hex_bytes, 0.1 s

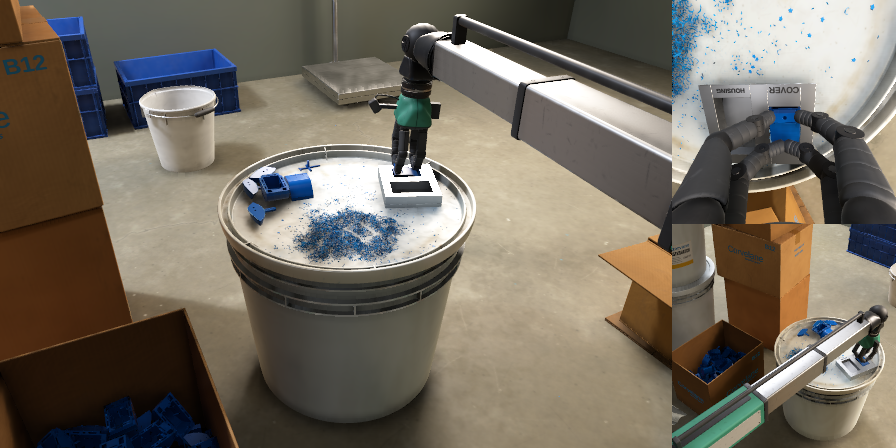R 141 516 1065, -7 100 -5, -5 5 100, 19, tips 19 -16 146, 18 19 146, -18 5 142, -18 -5 142. Camera 966, -1 53 85, 100 1 0

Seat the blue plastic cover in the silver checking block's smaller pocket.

800800800800800800F60800800800800800800800800800800800800
